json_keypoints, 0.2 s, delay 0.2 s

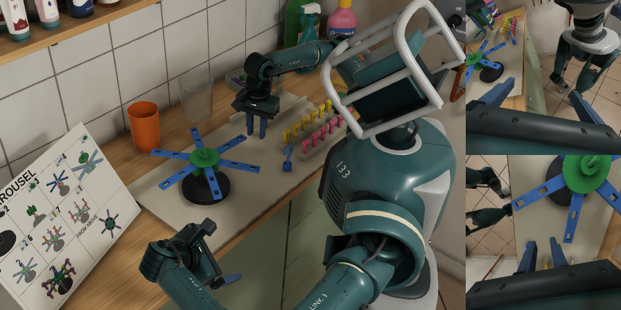R 366 -280 176, 1 0 -100, 97 -23 1, 26. L 348 174 184, -37 -71 -59, -65 66 -38, 110. Base. Camera 138 927 1091, 19 -75 -63, -97 -24 0
{"right": {"points": [365.4, -280.0, 295.6, 343.8, -274.3, 175.4, 388.8, -285.1, 175.7]}, "left": {"points": [392.8, 259.3, 255.6, 305.8, 216.3, 159.6, 390.6, 131.0, 209.0]}, "base": [0.0, 0.0, 0.000]}

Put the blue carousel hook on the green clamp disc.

{"right": {"points": [288.9, -329.9, 258.7, 267.3, -319.3, 138.9, 308.0, -341.2, 138.5]}, "left": {"points": [392.4, 259.0, 255.9, 305.5, 216.1, 159.9, 390.3, 130.8, 209.2]}}
